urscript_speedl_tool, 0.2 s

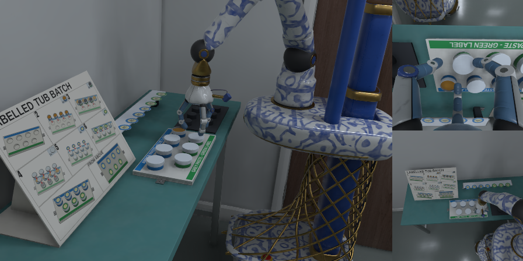R 33 511 1203, -1 100 0, -69 -1 -73, 65, tips 0 -40 146, 35 20 146, -35 20 146. Base. Camera 578, 2 40 92, 100 -6 0

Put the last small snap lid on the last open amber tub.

speedl(in_tool([-0.138, -0.153, -0.044, 0.00, 0.00, 0.00]), a=5)
rq_move(138)
set_thumb([0.000, 0.000, 0.000])
set_index([0.000, 0.000, 0.000])
set_middle([0.000, 0.000, 0.000])
set_base([0.000, 0.000, 0.00])
